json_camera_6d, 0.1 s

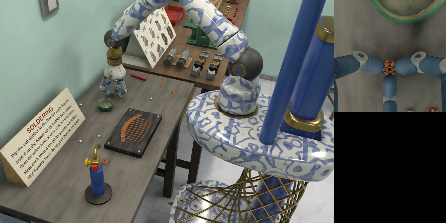R -220 -77 1396, -6 79 61, -75 -44 50, 16, tips 0 -17 132, 13 8 131, -13 7 131. Base. Camera 821, 6 -79 -61
{"arm": {"position": [-0.220, -0.077, 1.396], "rotation": [-0.663, 0.426, -0.616, -0.747, -0.439, 0.500], "gripper": 0.016, "thumb": [0.000, -0.017, 0.132], "index": [0.013, 0.008, 0.131], "middle": [-0.013, 0.007, 0.131]}, "base": [0.000, 0.000, 0.000]}

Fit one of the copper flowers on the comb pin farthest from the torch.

{"arm": {"position": [-0.196, -0.064, 1.358], "rotation": [-0.650, 0.433, -0.625, -0.758, -0.432, 0.489], "gripper": 0.001, "thumb": [0.000, -0.016, 0.131], "index": [0.011, 0.006, 0.130], "middle": [-0.011, 0.006, 0.130]}, "base": [0.000, 0.000, 0.000]}
